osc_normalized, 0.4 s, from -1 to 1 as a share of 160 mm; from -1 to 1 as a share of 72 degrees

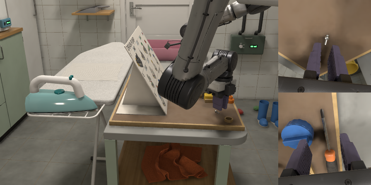R 583 -243 82, 0 0 -100, 70 -72 0, 50. L 214 -20 55, 0 1 -100, -12 -99 0, 16. Base. Camera -378 854 523, 72 -59 -38, -64 -77 -1

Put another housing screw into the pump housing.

[0.000, 0.000, 0.000, 0.000, 0.000, 0.000, -0.06, 0.013, -0.007, 0.046, 0.018, 0.124, 0.001, 0.33, 0.000, 0.000, 0.000]
